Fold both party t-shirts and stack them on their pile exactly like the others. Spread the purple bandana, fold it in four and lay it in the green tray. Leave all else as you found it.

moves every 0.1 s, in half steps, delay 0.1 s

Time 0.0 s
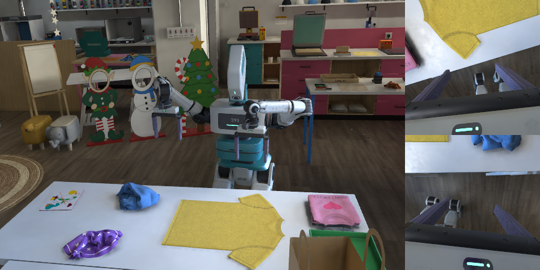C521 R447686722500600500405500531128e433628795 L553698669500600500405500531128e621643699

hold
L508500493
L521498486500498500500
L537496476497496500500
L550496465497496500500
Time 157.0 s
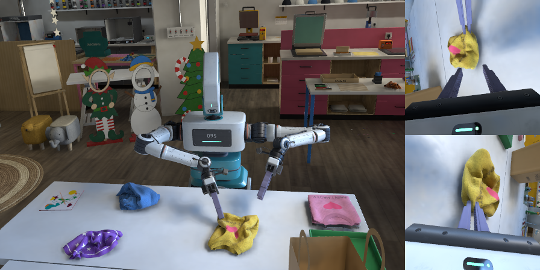C521 R514737601527566430489430430009e425669661 L556718612457572446512564576058e644676694

hold
hold
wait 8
L498504496497500500500
L496510489
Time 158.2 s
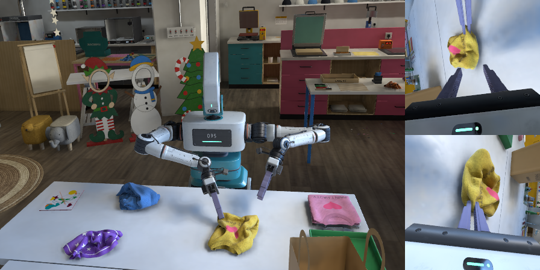C521 R514736601527566430489430430009e425669661 L556718611457572446512564576061e644676694

L491518483494500501500
L488522476494500501503
L488524473493500502500
L485528470492500501500
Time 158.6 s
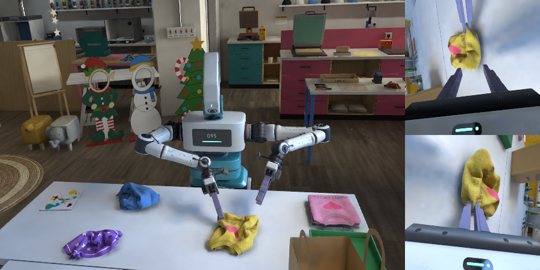C521 R514736601527566430489430430009e425669661 L554722607457570443512567573061e643675692

L484530472493500499500
L481528472494500501500
L481528472
L483530474
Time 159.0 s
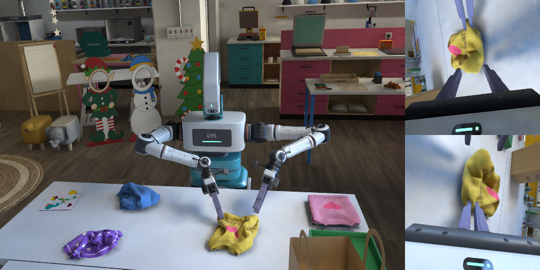C521 R514736601527566430489430430009e425669661 L550729601456567440512571570064e640673686

L484526475
L485522480
L487518485
L491512488
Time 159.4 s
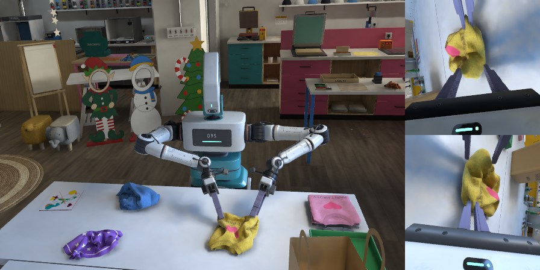C521 R514736601527566430489430430009e425669661 L546734596456567440512571570064e637672678

L495506493
hold
hold
L502500501500500500490
L502500501500500500490
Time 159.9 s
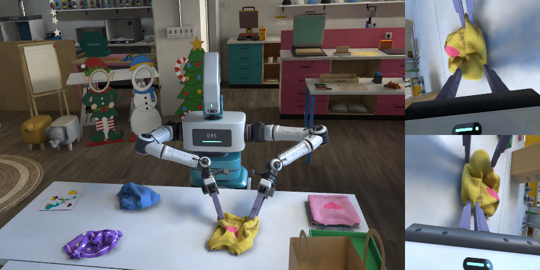C521 R514736601527566430489430430009e425669661 L545736595456567440512571570064e635671676

L500500500500500500490
L500500500500500500490
hold
hold
L500500500500500500493
